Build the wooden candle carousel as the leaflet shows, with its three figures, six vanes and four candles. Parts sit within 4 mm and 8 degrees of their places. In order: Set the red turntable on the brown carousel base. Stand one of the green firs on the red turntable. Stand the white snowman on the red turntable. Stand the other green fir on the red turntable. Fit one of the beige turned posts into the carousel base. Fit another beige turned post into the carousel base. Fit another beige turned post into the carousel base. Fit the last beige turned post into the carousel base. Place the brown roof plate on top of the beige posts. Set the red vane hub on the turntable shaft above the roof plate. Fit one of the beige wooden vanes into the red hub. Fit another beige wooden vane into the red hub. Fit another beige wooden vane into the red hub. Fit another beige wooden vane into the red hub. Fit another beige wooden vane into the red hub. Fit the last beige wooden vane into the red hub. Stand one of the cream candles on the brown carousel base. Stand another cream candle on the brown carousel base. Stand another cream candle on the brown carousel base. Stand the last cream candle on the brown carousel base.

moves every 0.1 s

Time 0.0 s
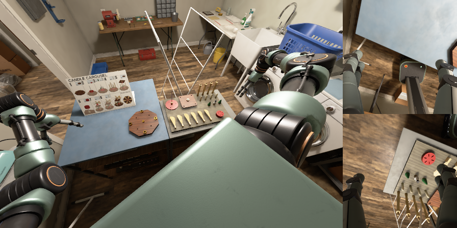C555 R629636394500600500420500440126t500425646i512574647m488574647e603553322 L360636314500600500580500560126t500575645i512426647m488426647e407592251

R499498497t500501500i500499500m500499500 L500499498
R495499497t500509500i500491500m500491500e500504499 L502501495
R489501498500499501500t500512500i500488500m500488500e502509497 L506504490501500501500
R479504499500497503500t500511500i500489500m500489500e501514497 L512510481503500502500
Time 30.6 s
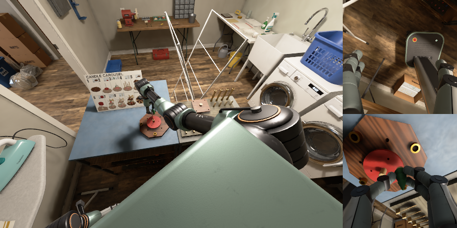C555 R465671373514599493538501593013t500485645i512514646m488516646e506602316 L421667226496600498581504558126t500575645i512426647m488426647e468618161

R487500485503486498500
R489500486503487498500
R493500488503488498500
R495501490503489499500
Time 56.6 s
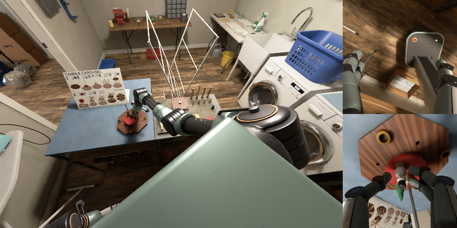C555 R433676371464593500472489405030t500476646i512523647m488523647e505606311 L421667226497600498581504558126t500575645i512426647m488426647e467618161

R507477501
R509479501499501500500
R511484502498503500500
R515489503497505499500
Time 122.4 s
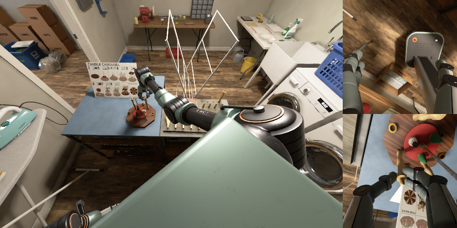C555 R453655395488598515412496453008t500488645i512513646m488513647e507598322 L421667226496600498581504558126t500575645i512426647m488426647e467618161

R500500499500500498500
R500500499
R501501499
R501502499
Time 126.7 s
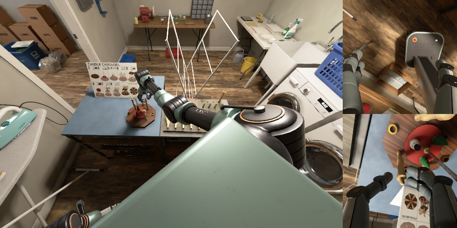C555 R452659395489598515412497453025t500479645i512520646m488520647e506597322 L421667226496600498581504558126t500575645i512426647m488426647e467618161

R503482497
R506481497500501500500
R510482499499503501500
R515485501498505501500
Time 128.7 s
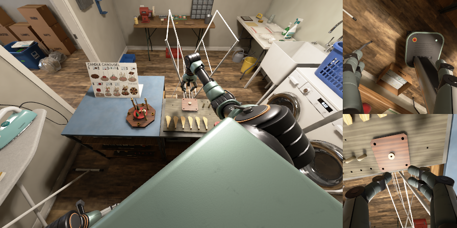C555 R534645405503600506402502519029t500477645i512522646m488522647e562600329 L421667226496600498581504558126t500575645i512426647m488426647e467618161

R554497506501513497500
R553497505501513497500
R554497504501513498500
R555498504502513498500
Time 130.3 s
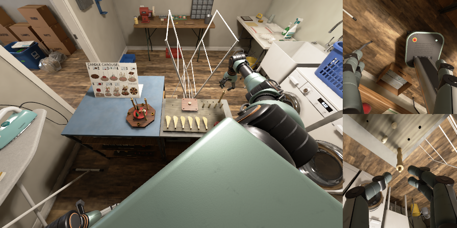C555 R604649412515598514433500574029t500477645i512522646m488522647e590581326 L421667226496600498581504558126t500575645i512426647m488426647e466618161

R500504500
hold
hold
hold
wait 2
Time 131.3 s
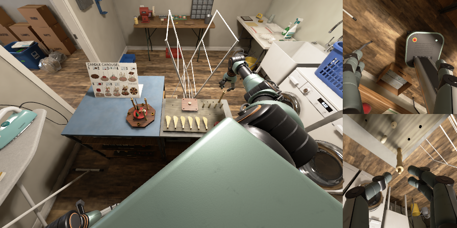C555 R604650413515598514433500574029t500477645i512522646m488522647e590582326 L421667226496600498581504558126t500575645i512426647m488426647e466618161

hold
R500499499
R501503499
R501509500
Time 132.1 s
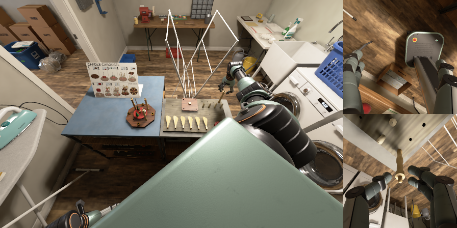C555 R606659414515598514433500574029t500477645i512522646m488522647e583585329 L421667226496600498581504558126t500575645i512426647m488426647e466618161

R501504499
R500501498
hold
Rt500504500i500496500m500495500
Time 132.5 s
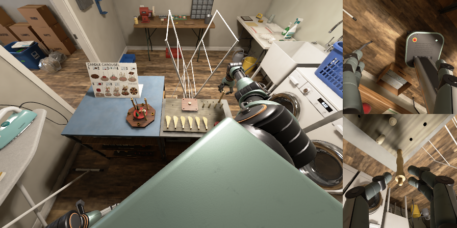C555 R606660414515598514433500574028t500477645i512522646m488522647e582585329 L421667226496600498581504558126t500575645i512426647m488426647e466618161

Rt500505500
Rt500505500i500496500m500495500
Rt500505500i500496500m500495500
Rt500505500i500496500m500495500
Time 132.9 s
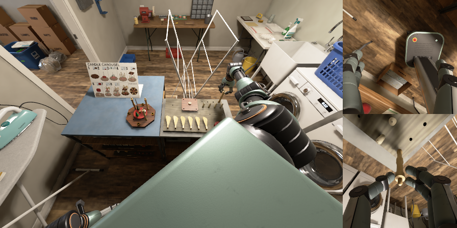C555 R606660414515598514433500574017t500483645i512517646m488516647e582585329 L421667226496600498581504558126t500575645i512426647m488426647e466618161

Rt500505500i500496500m500495500
Rt500505500i500496500m500494500
Rt500499500i500496500m500499500
Rt500499500i500496500
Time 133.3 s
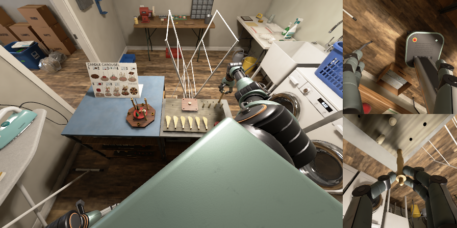C555 R606660414515598514433500574011t500485646i512513646m488514648e582585329 L421667226496600498581504558126t500575645i512426647m488426647e466618161

Ri500495500
Ri500495500
Rt500503499i500500499m500497499
Rt500506498i500499499m500495498
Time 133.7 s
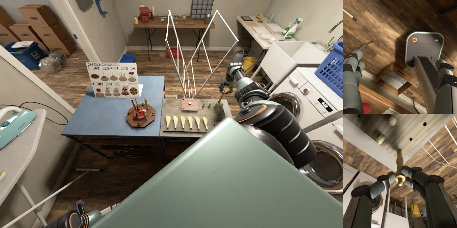C555 R606660414515598514433500574010t500485646i512510646m488513647e582585329 L421667226496600498581504558126t500575645i512426647m488426647e466618161

Rt500508497i500497498m500493497
R500498499t500506498i500497499m500494498
R500495499
R499492498
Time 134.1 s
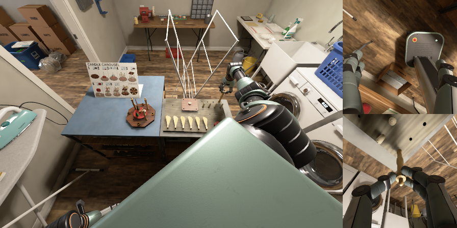C555 R606659414515598514433500574009t500486645i512510646m488513647e582585329 L421667226496600498581504558126t500575645i512426647m488426647e466618161

R500488498
R501487498
R500488499
R499491498
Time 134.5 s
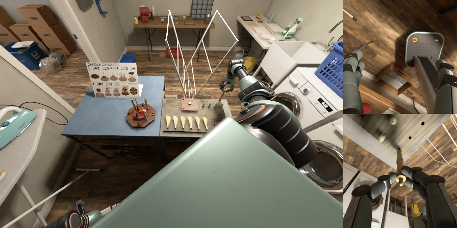C555 R606655414515598514433500574008t500486645i512510646m488513647e585584328 L421667226496600498581504558126t500575645i512426647m488426647e466618161

hold
hold
R500498499
hold
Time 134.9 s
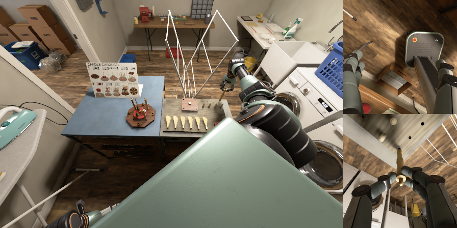C555 R606654414515598514433500574008t500486645i512510646m488513647e586584328 L421667226496600498581504558126t500575645i512426647m488426647e466618161

hold
R500496498
R499493498
R497489498500498500500
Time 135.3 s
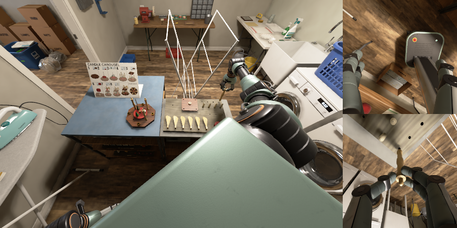C555 R606653414515598514433500574008t500486645i512510646m488513647e586583328 L421667226496600498581504558126t500575645i512426647m488426647e466618161

R493488498499497500500
R487489498498494499500
R480490499498492499500
R473491498497489499500
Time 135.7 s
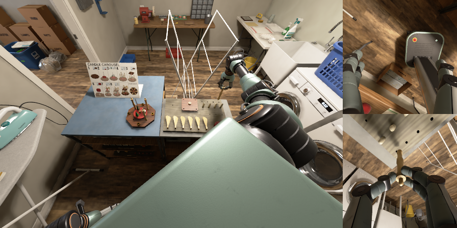C555 R599649414515598513426503567008t500486645i512510646m488513647e587583327 L421667226496600498581504558126t500575645i512426647m488426647e466618161

R467491497497487500500
R460491496497485500500
R453491495497483500500
R448491495497482500500
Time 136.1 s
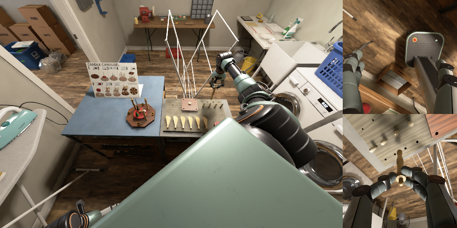C555 R580646413513599511412506547008t500486645i512510646m488513647e585586327 L421667226496600498581504558126t500575645i512426647m488426647e466618161

R445492494497481500500
R445493493498481500500
R443493492499481500500
R446493490499482500500
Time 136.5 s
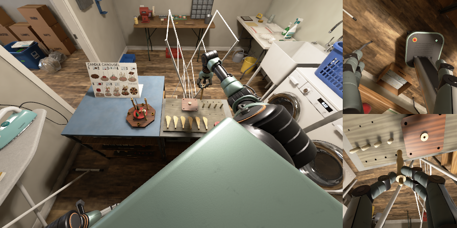C555 R557643410510599512402507520008t500486645i512510646m488513647e577593328 L421667226496600498581504558126t500575645i512426647m488426647e467618161

R444492489499482500500
R445492488499483500500
R445492488499483500500
R447493488499483500500
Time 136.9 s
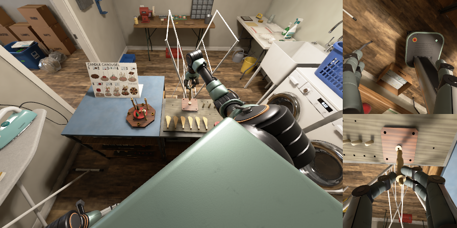C555 R533640406507599513400508494008t500486645i512510646m488513647e563600328 L421667226496600498581504558126t500575645i512426647m488426647e467618161

R446493487499484500500
R445492485500484500500
R446492485500484501500
R447492485500484501500
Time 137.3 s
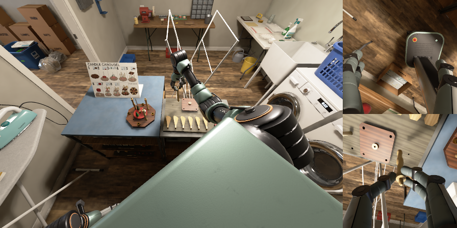C555 R509638401503599513405507470008t500486645i512510646m488513647e547604327 L421667226496600498581504558126t500575645i512426647m488426647e467618161

R447491485500484500500
R446491484501484500500
R446491483502484500500
R447491482503484500500
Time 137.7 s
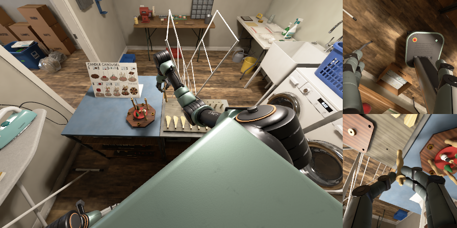C555 R486634394500599515415508448008t500486645i512510646m488513647e528606324 L421667226496600498581504558126t500575645i512426647m488426647e467618161

R449490481504484499500
R449491480503484499500
R450492480502484500500
R451495478500485501500
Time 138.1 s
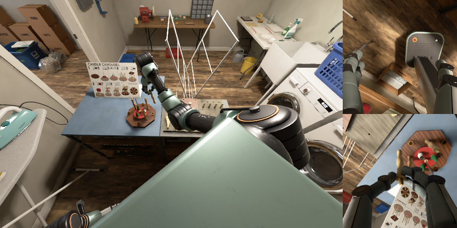C555 R463631386496598518430511429008t500486645i512510646m488513647e511605318 L421667226496600498581504558126t500575645i512426647m488426647e467618161

R454497477498486502500
R459501477496488502500
R461505476494489503500
R465509477493490503500
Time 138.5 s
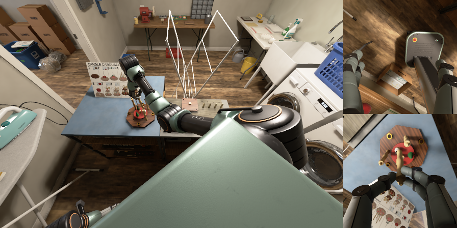C555 R445632376491599510444503417008t500486645i512510646m488513647e500600313 L421667226496600498581504558126t500575645i512426647m488426647e468618161

R468512479493490503500
R472516483494490503500
R476518487496490504500
R481522492499490504500i500497499m500494498
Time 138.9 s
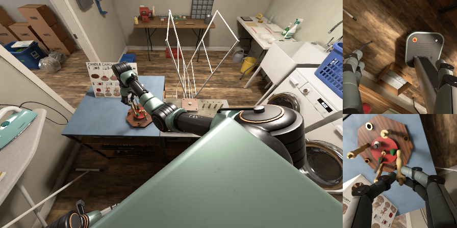C555 R432640370486599501457495410008t500486645i512510646m488513647e495597312 L422667226496600498581504558126t500575645i512426647m488426647e468618161

R482525496502490504500
R486523499504491504500
R490518500504492503500t500506498
R494516500503494502500t500505498
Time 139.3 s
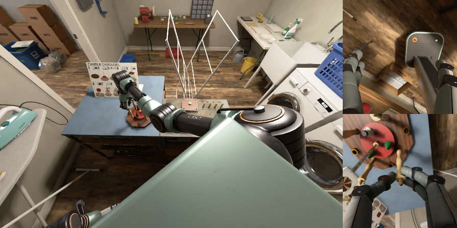C555 R426650370481598503469497405008t500486645i512510646m488513647e493596311 L422667226496600498581504558126t500575645i512426647m488426647e468618161

R496513501503497501500
R498510500502499501500
R499506500
hold
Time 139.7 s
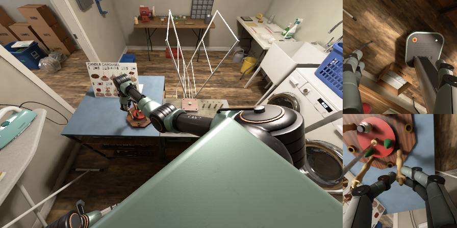C555 R425654370480598505471499404008t500486645i512510646m488513647e493596311 L422667226497600498581504558126t500575645i512426647m488426647e468618161

hold
R501499499
hold
hold
hold
R502499500
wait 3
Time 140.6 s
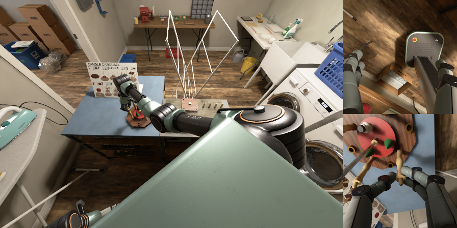C555 R425654370480598505471499404008t500486645i512510646m488513647e493596311 L421667226496600498581504558126t500575645i512426647m488426647e467618161

R502500499500500499500
R503501499
R502502499
R502503499
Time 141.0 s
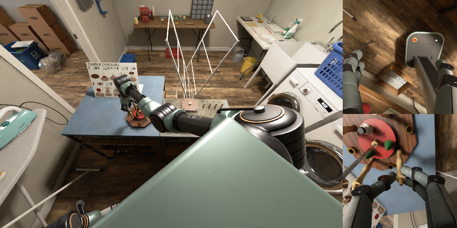C555 R426655370481598505471499404008t500486645i512510646m488513647e493596311 L421667226497600498581504558126t500575645i512426647m488426647e468618161

hold
R501500499
hold
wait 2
R501499500
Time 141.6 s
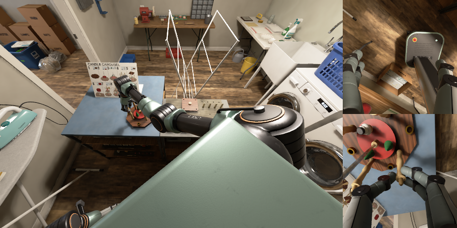C555 R426656370481598505471499404008t500486645i512510646m488513647e493596311 L421667226497600498581504558126t500575645i512426647m488426647e468618161

R500500500
hold
R501500499
R501501499
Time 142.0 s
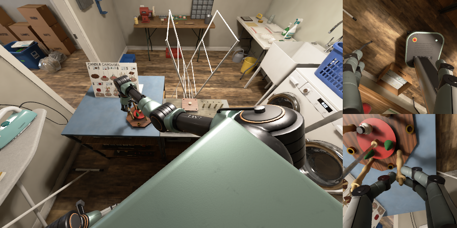C555 R425656370481598505471499404008t500486645i512510646m488513647e493596311 L421667226497600498581504558126t500575645i512426647m488426647e468618161

R501501499
R501501499
R501502499
R502502499
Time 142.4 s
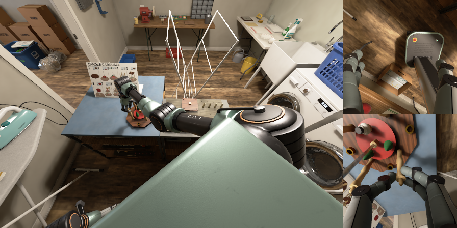C555 R425658370481598505471499404008t500486645i512510646m488513647e493596311 L421667226496600498581504558126t500575645i512426647m488426647e468618161

hold
hold
hold
R501501499
R501504499
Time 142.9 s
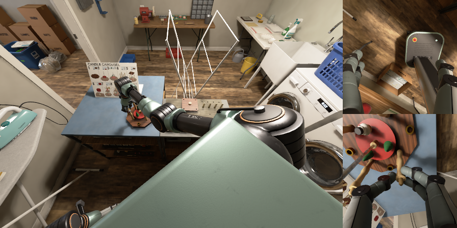C555 R426658370481598505471499404008t500486645i512510646m488513647e493596311 L421667226496600498581504558126t500575645i512426647m488426647e467618161

R501505500
R501504500
hold
hold
Rt500504498i500498499m500496498
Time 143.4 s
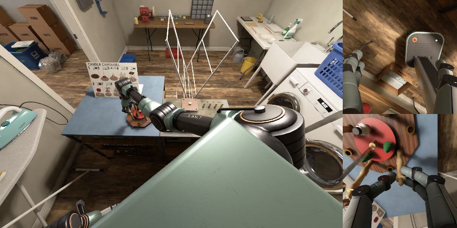C555 R425660370481598505471499404008t500486645i512510646m488513647e493595312 L421667226496600498581504558126t500575645i512426647m488426647e467618161

R501501499t500501500i500499500m500498500
Rt500499500i500501500m500501500
Rt500498500i500503500m500502500
Rt500497500i500504500m500503500
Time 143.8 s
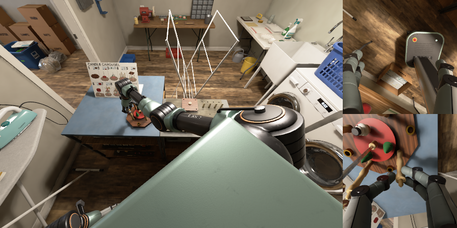C555 R425661370481598505471499404012t500484645i512511646m488514647e493595312 L421667226497600498581504558126t500575645i512426647m488426647e467618161

Rt500496500i500505500m500504500
Rt500495500i500508501m500506500
R501498499
hold
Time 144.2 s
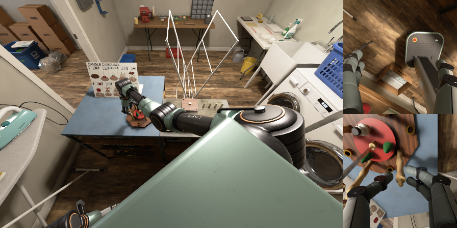C555 R425660370481598505471499404023t500479645i512519647m488520647e493595312 L421667226496600498581504558126t500575645i512426647m488426647e467618161

hold
R501498499
R502492499i500501500
R504484499
R508477497500502499500
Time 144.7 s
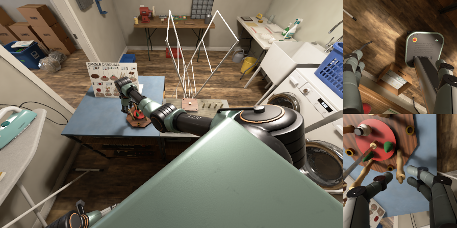C555 R426657370481598505471499404025t500479645i512520647m488521647e494597311 L422667226497600498581504558126t500575645i512426647m488426647e468618161

R514475494500506499500
R527478493500511499500
R540483495498514498500t500496500i500504500m500504500
R550489502497515499500t500495500i500505500m500505500
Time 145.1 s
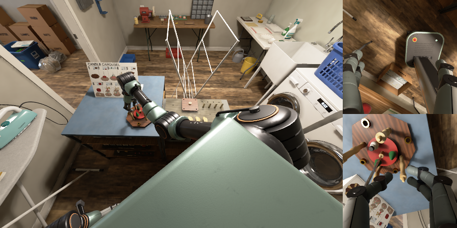C555 R437648368484598507457499410026t500478645i512521647m488521647e499605306 L422667226497600498581504558126t500575645i512426647m488426647e468618162

R554494510496513500500
R556499516496511500500
R554503519497509500500t500499500
R552507519498508500500
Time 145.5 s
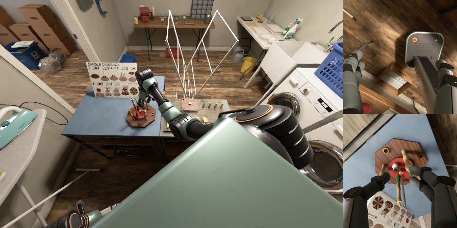C555 R459648374484599505442495418034t500474645i512525647m488525647e514612309 L421667226497600498581504558126t500575645i512426647m488426647e467618161

R552510520499508499500
R551513519499508499500
R551515519500507499500
R550515519501507499500
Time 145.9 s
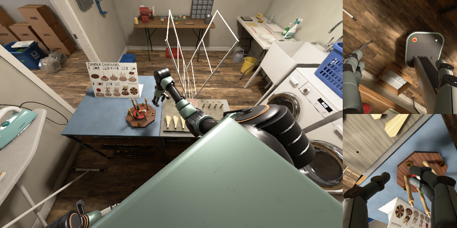C555 R482653382486599505433495426035t500474646i512525647m488525647e533615315 L421667226497600498581504558126t500575645i512426647m488426647e467618161

R550516519501508499500
R549516518500508499500
R550516518501508499500
R551516518501509499500
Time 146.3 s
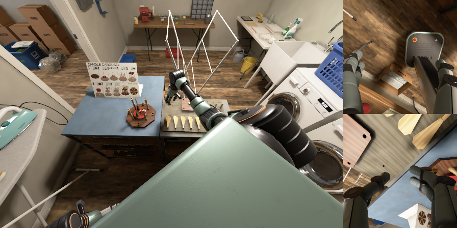C555 R504661390488599508425496434035t500474646i512525647m488525647e550613318 L421667226496600498581504558126t500575645i512426647m488426647e467618161

R551516518502509499500
R550515517502509499500
R550515517502509499500
R548514516502509500500
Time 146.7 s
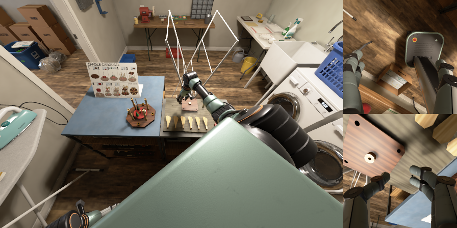C555 R526668399491599511416499445035t500474646i512525647m488525647e563609319 L421667226496600498581504558126t500575645i512426647m488426647e467618161

R543512514503509500500
R533509510503507500500
R519504506502504500500
R509501502
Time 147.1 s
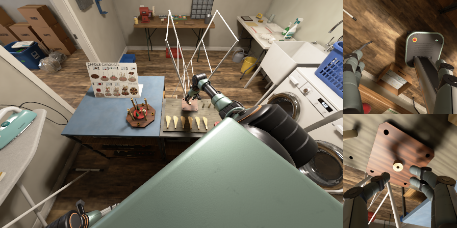C555 R540673404492599515411500454035t500474646i512525647m488525647e570606320 L421667226496600498581504558126t500575645i512426647m488426647e467618161

hold
hold
hold
hold
hold
